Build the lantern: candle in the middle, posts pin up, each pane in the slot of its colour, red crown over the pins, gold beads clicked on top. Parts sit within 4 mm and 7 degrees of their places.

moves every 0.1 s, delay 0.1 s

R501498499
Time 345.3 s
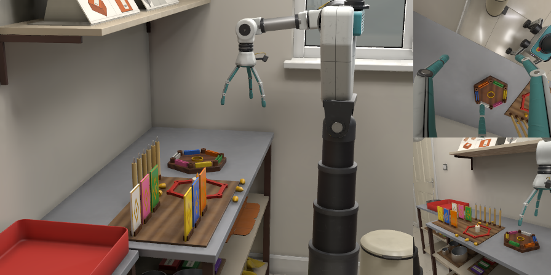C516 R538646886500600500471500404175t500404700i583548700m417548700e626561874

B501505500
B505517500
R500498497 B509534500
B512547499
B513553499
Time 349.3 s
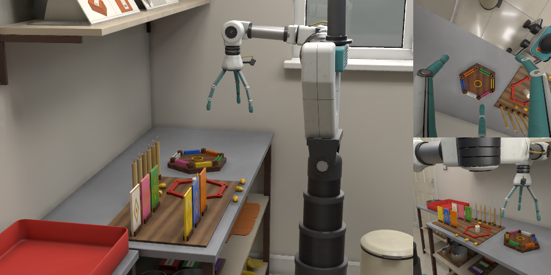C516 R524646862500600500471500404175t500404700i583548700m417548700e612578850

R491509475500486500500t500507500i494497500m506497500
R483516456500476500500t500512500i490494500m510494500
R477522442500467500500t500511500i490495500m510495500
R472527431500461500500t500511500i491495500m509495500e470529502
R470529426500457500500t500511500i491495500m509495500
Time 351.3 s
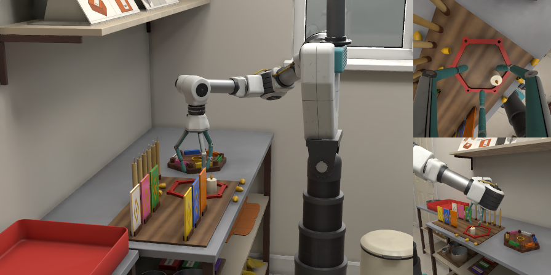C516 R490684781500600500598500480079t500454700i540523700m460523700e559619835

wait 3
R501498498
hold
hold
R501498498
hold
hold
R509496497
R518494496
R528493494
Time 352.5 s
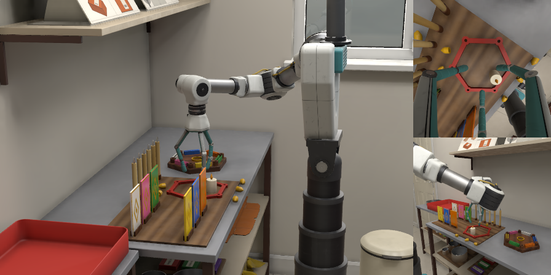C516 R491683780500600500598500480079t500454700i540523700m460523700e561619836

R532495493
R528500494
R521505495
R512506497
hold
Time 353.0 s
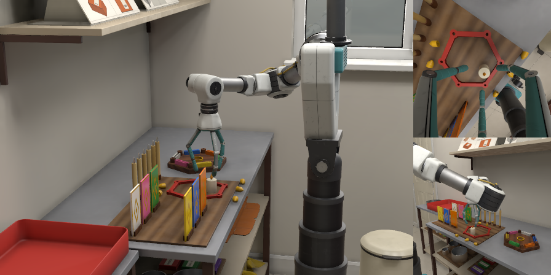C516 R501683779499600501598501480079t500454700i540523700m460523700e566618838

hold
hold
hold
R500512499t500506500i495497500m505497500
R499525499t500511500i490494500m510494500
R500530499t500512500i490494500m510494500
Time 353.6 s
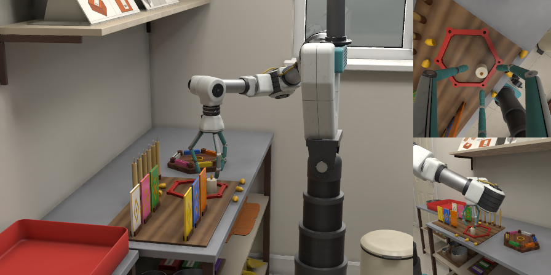C516 R502684778500600500598500480077t500455700i539523700m461523700e567619838

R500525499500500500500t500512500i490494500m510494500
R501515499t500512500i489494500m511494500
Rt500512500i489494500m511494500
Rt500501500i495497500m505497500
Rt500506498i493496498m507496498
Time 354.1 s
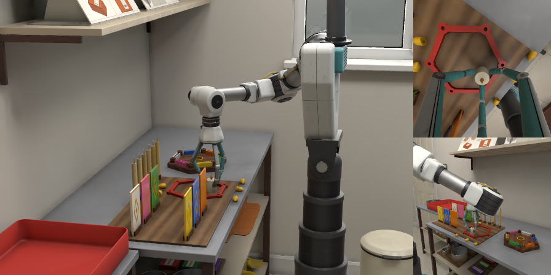C516 R502694778500600500598500480034t500477700i521512700m479512700e568622837

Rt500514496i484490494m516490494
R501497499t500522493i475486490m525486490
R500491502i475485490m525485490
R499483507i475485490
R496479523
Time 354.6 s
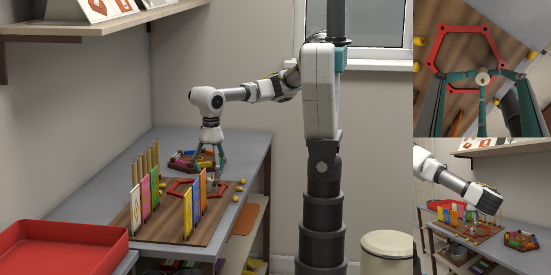C516 R502693779500600500598500480030t500480698i519512699m481511699e569621837

R493479541
R491483560m525486490
R488486573
R488490580
R487492583
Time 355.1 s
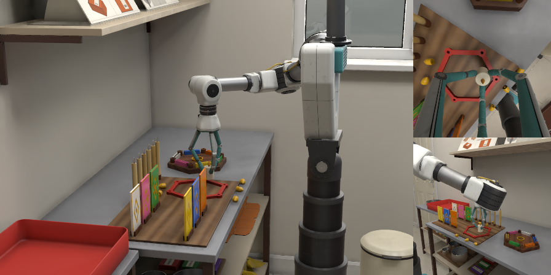C516 R499687796500600500598500480030t500480698i519512699m482511699e575614842

R487493583
R487494584
R487494584
R487495583
R488497580
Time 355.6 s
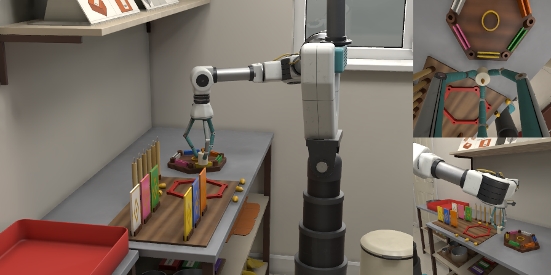C516 R493684830500600500598500480030t500480698i519512699m482511699e581607846

R488500574
R491506558
R494510541
R497508522
hold
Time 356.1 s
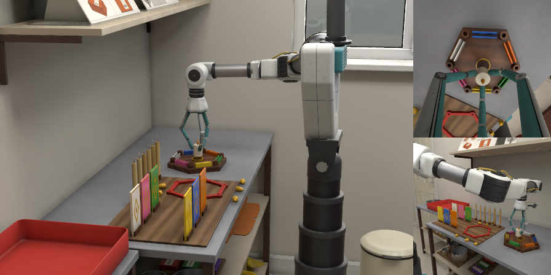C516 R489686858500600499598500480030t500480698i519512699m482511699e577606846

Ri474485490m525486490
hold
hold
hold
R500499499499500499500
R499500499499500498500
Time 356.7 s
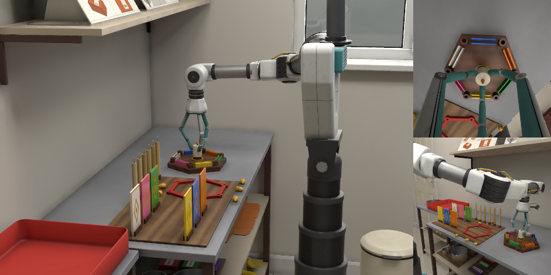C516 R488687861500600500598500480029t500480698i519512699m482511699e577606846

R499502499
R500504498
R501504498
R501504498t500517495m526487490
R500504499
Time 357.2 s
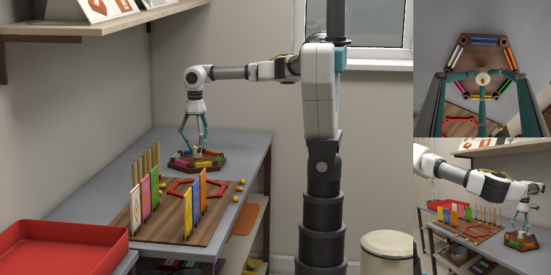C516 R488689861502600499598498480029t500480698i519512699m482511699e575607845

R500504499
R501504499i473486490
R501503499
hold
hold
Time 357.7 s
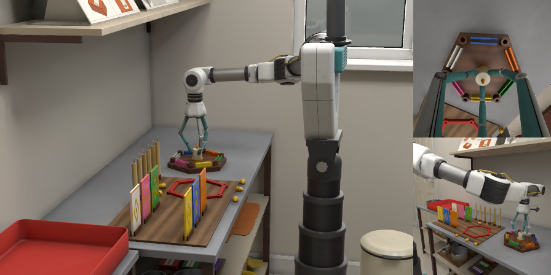C516 R488691861502600499598498480030t500480698i519512699m482512699e575608845

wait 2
Rt500509498i486493496m513493496
R501497499t500501500i500500501m500500501
Rt500499500i501500500m499500500
R501496499t500498500i501501500m499501500
R501495499t500498500i501501499m499501499
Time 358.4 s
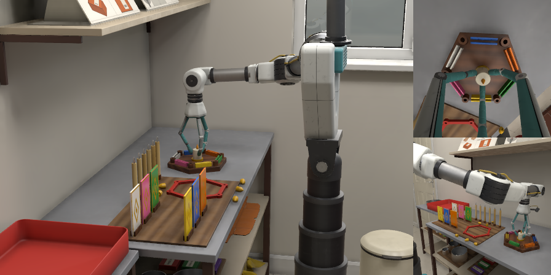C516 R488691861502600499598498480034t500478699i521513700m480513700e575608845

R500491498t500498500i502501500m498501500
R500481498t500491500i507503500m493504500
R499469497t500485500i512506500m488506500
R495454491t500482501i515508500m485508500
R488444481t500482501i516509500m484508500
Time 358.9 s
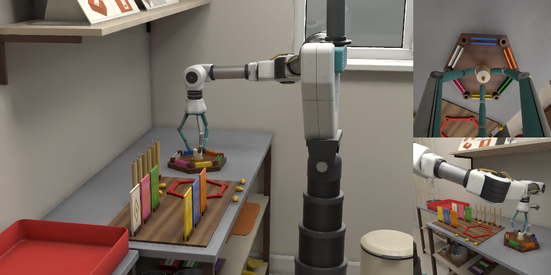C516 R488686861502600499598498480051t500468699i528516699m473517699e575606845

R478443466
R468447453500500500500i506503500
R460456442t500498500
R455465436
R453472432
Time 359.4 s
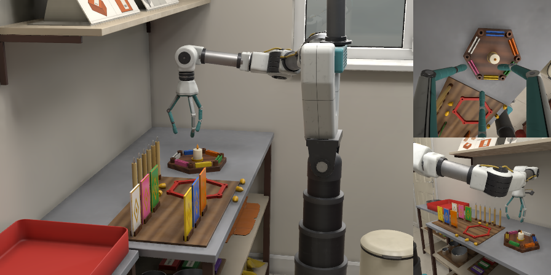C516 R479666848501600499598499480086t500451700i543525699m457525699e567602845

R452477431501500501500
R454481433
R457486439
R467495451
R476502465
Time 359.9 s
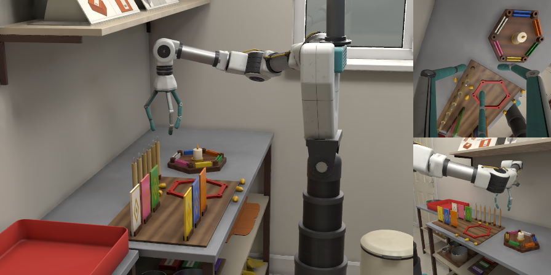C516 R460657821501600500598499480086t500450700i543525699m457525699e546602835

R488504480500500501500
R495502490
hold
hold
hold
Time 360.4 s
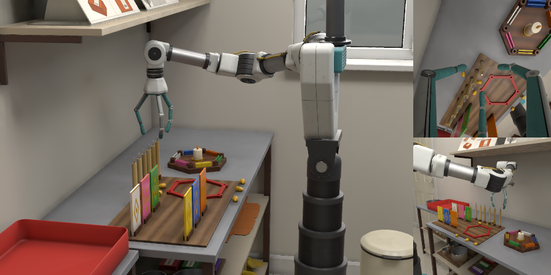C516 R453658812500600500598500480086t500450700i543525699m457525699e539602831

R501514499t500506500i495497500m505497500
R501530500t500511500i490494500m510494500
R501549500t500512500i490494500m510494500
R501558500t500512500i490494500m510494500
R501555499t500512500i490494500m510494500
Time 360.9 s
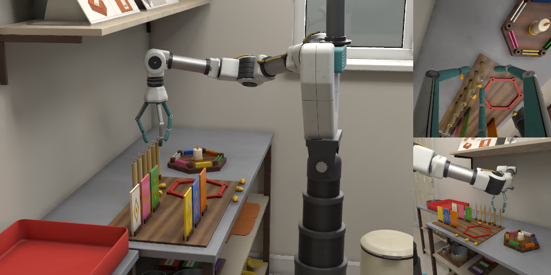C516 R453671813500600500598500480061t500464700i532519700m468518699e540607830

R501546498t500512500i489494500m510494500
R501528498t500503499i496498499m503498499
R501514499t500509498i490494498m510494498
Rt500502500i498499500m503499500
Rt500506499i493496499m506497499
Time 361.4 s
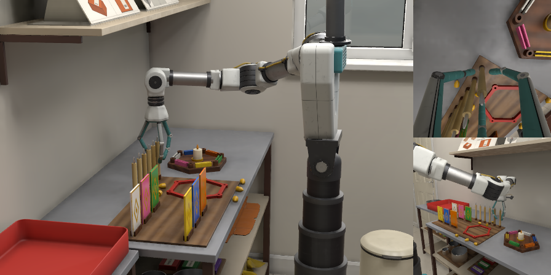C516 R453683813500600500598500480031t500478698i519511698m481511698e541612828

Rt500498501i502501501m498501501
Rm498501501
Rt500503501i496498501m504498501
Rt500504501i496498501m504498501
Rt500505501i495497501m505497501
Rt500506500i495497500m505497500
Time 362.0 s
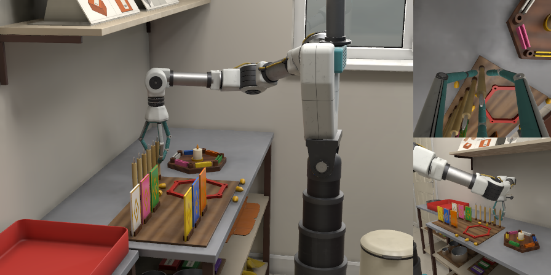C516 R453683813500600500598500480024t500481700i516509700m484509700e541612828

Rt500507500i494496500m506496500
Rt500506499
Rm503498500
Rt500505499i497498499m504498499
Rt500507499i495497498m506497498
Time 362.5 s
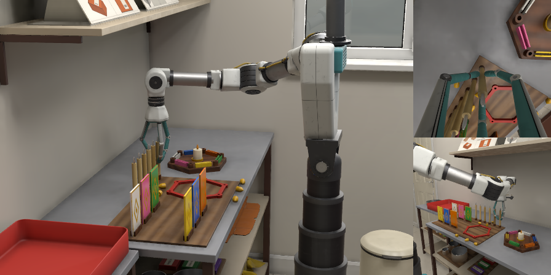C516 R453683813500600500598500480013t500487700i511506700m488507700e541612828

Rt500508498i493497497m508495497
Rt500508498i493496497m509494497
Rt500508497i492495496m509493496
Ri491493497
hold
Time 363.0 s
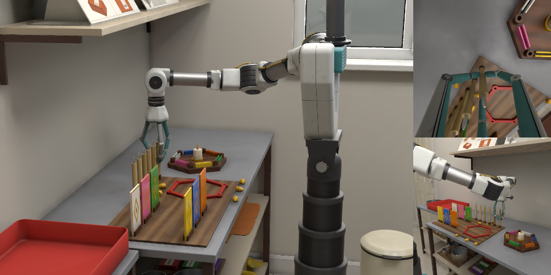C516 R453683813500600500598500480011t500489700i511507700m489507700e541612828

R501496499
R500486499
R501474499
R503465504
R509464512
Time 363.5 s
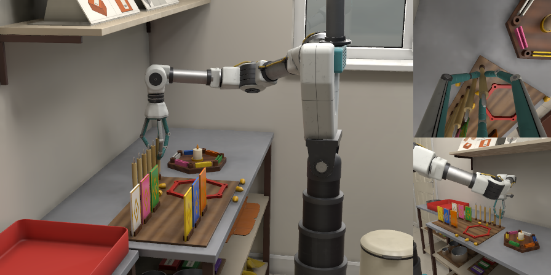C516 R453677813500600500598500480011t500489700i511506700m489507700e541610829

R518467528
R527473544
R535480558
R539487566
R541493569
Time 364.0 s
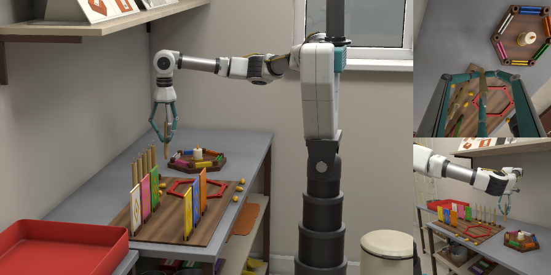C516 R463667831500600500598500480011t500489700i511506700m489507700e552604838

R542497570
R542498570
R542498570
R542499571
R542501570
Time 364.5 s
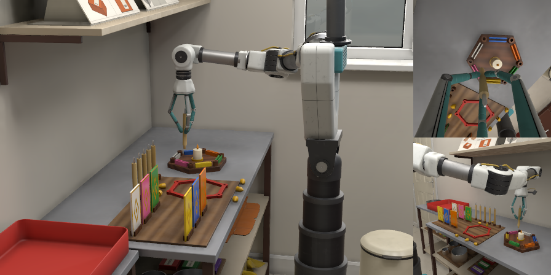C516 R480667860500600500598500480011t500489700i511506700m489507700e569600846

R540505567
R537509561
R529515547
R520518531
R511514516
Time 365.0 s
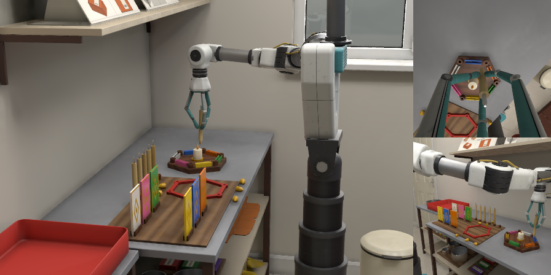C516 R493671882500600499598500480011t500489700i511506700m489507700e576597848

R505507506
hold
hold
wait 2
R500498498501500498500
R499498498501500497500
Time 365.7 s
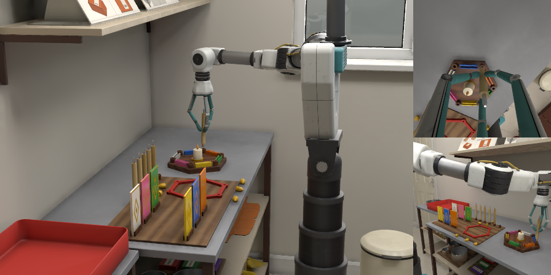C516 R495674885500600500598500480011t500489700i511506700m489507700e577598848

hold
R499499498
R501501498
R501503498
R501504498
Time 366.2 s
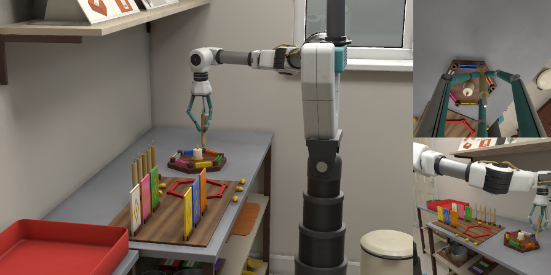C516 R494674885503600501598498480011t500489700i511506700m489507700e575598847

R501505498
R501505498
R501505498
R500504499
R500504499
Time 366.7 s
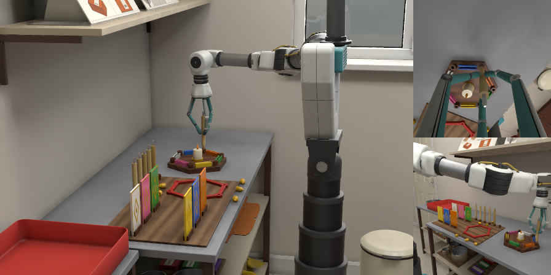C516 R494677885503600501598498480011t500489700i511506700m489507700e575599847

R501504499
R501505498
R501505498
R501504498
R501502499
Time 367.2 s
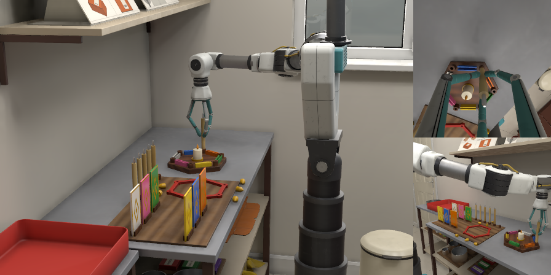C516 R494680885503600501598497480011t500489700i511506700m489507700e574600847

hold
R501499499
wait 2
Rt500500499i499499500m501499500
R501498498t500500501i500500501m500500501
R501497498t500499500i501501500m499500500
Rt500499500i501501499m499501499
R501495499t500498499i502501499m498501499
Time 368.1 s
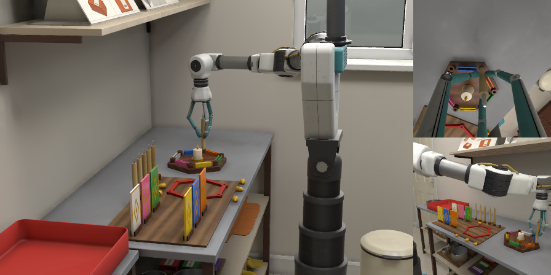C516 R494680885503600501598498480014t500487700i512507701m488507701e574600847

R500491499t500497500i502501500m498501500
R500480499t500492500i506503500m494504500
R500470498t500488500i510506500m490506500
R501463495t500485499i513507499m486507499
R500461490t500484500i514508500m485508500
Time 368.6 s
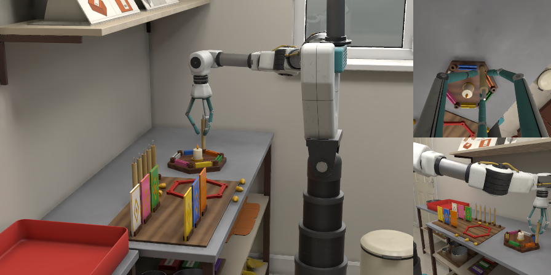C516 R494676885503600501598498480030t500478700i518511700m482511700e575599847

R499465475t500483500i515508500m485508500
R497470458t500483500i515509500m485509500
R492478438t500487500i512507500m489506500
R487484425499500500500t500493500
R478488420
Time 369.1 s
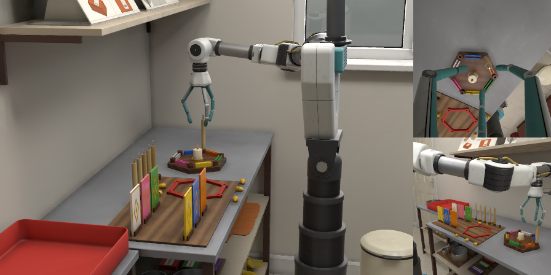C516 R493663874502600501598498480082t500452699i541524700m459524700e578595849

R469489420499500501500
R461489423
R456489425
R453490427
R452490428
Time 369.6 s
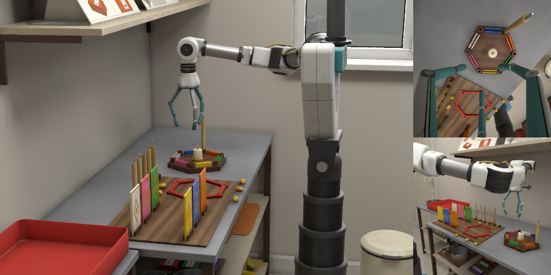C516 R480659843501600501598499480087t500450700i543525700m457525700e568599846

R451491428499500501500
R451491428
R453493431
R457497436500500501500
R466503449
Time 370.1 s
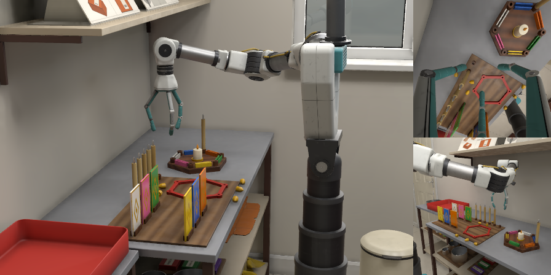C516 R460656814501600500598499480087t500450700i543525700m457525700e545601835

R476507463
R487507479
hold
hold
hold
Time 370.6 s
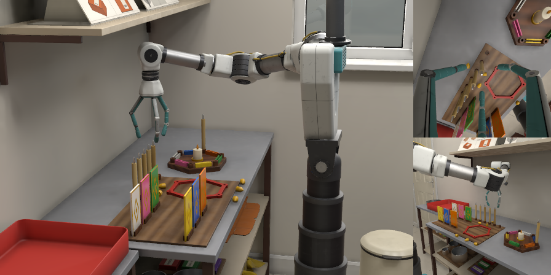C516 R450658800500600500598500480087t500450700i543525700m457525700e533602826

hold
R501514499t500503500i498499500m503499500
R502530500t500508500i493496500m507496500
R502549500t500512500i490494500m510494500
R501557500t500512500i490494500m510494500
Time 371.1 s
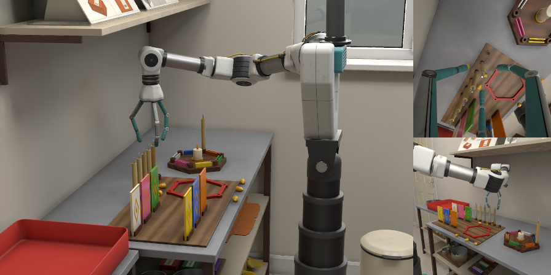C516 R450663800500600500598500480077t500455700i539523700m461522700e534604826

R501555499t500512500i489494500m511494500e507526494
R501546498t500512500i489494500m511494500
R501529498t500502500i497498499m502499499
Rt500507499i491495498m508495498
Rt500503500i497498500m503499500
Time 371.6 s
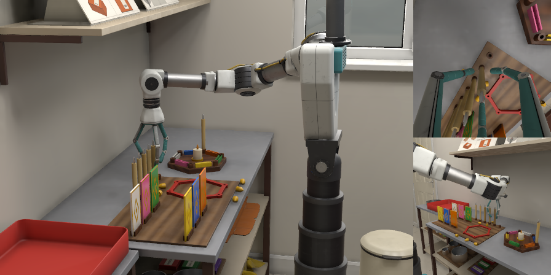C516 R450682800500600500598500480047t500470700i526515700m474515699e536613824

Rt500504499i496498499m504498499
R501499499t500509498i489493497m511494497
Rt500502500i497498500m502498500
Rt500503502i496498502m504498502
Rt500503501i496498501m504498501
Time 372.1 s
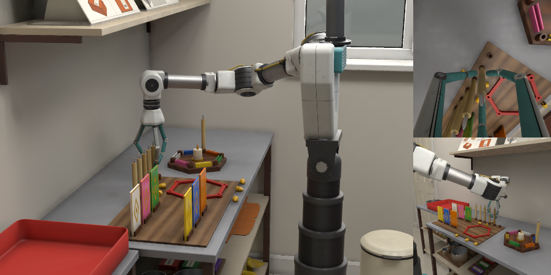C516 R450683800500600500598500480026t500479699i516509698m483509698e536613824

Rt500504501i496498501m504498501
Rt500506500i494497500m505497500
Rt500506500m504498500
Rt500506500m503498500
Rt500505499m503498500
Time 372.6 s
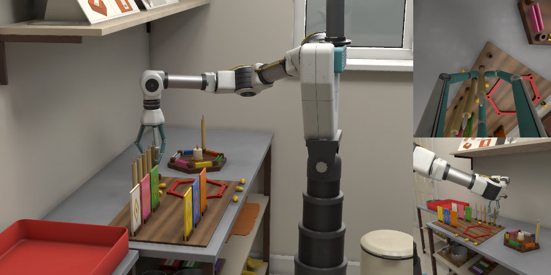C516 R450683800500600500598500480014t500486700i511507700m489507699e536613824

Rt500507499i497497499m504496500
Rt500509498i496496499m505495500
Ri495494498m506494499
Rt500508497i493493497m507494497
Ri492492497
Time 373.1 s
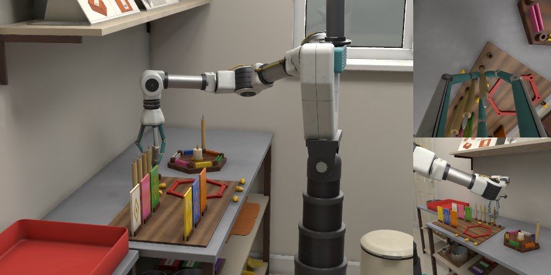C516 R450683800500600500598500480012t500489700i511507700m489506701e536613824

hold
hold
R501486499
R502474500
R506463506
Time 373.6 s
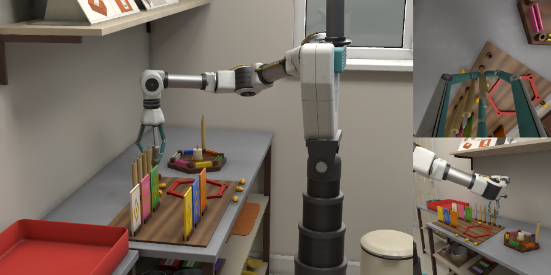C516 R450682800500600500598500480011t500489700i511506700m489506701e536613824

R514462514
R528468529
R541475542
R552484554
R558492560
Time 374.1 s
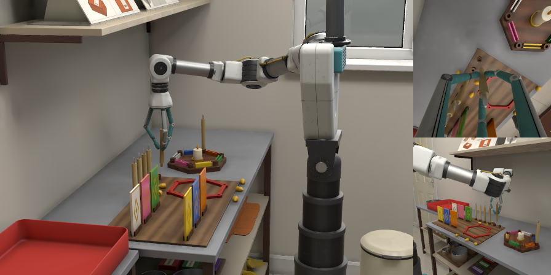C516 R459669810500600500598500479011t500489700i511506700m489506701e543608832

R560497563
R560499563
R560500563
R560501563
R561501563
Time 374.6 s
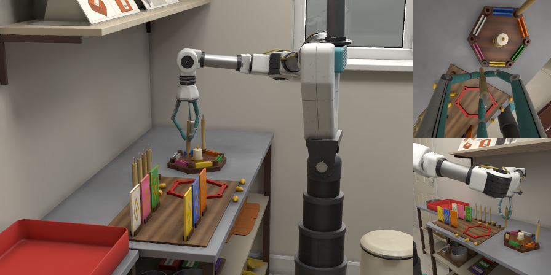C516 R483668836500600500598500480011t500489700i511506700m489506701e569603845

R560502563
R558504561
R554507557
R544511546
R532513532
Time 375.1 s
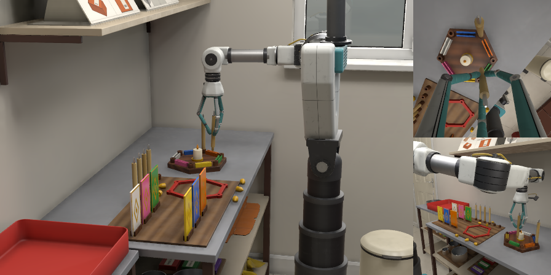C516 R508671863500600500598500480011t500489700i511506700m489506701e597593850

R519510518
hold
hold
hold
hold
R499498498500500499500
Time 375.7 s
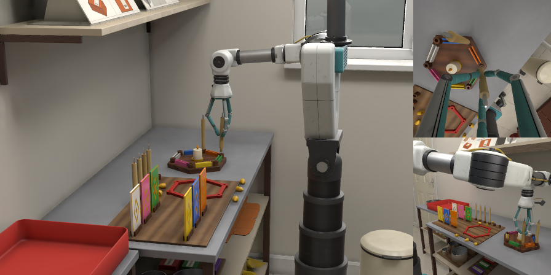C516 R513674868500600500598500480011t500489700i511506700m489506701e600591850

R498498498500500497500
R497499498500500496500
hold
R500501498
R501502498
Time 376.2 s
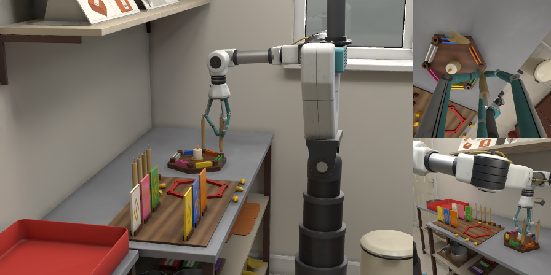C516 R512675868504600500598496480011t500489700i511506700m489506701e597593850

R501503498
R500505498
R500505499
R501506499
R501506499
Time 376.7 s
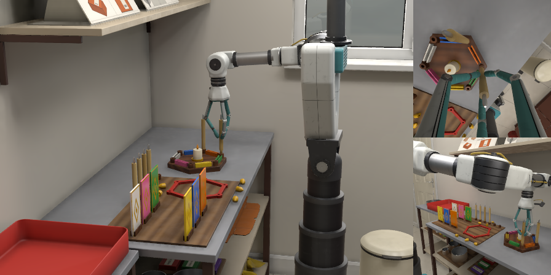C516 R512677867504600500598496480011t500489700i511506700m489506701e597594850

R501506499
R500505499
R500505499
R501504498
R501502498
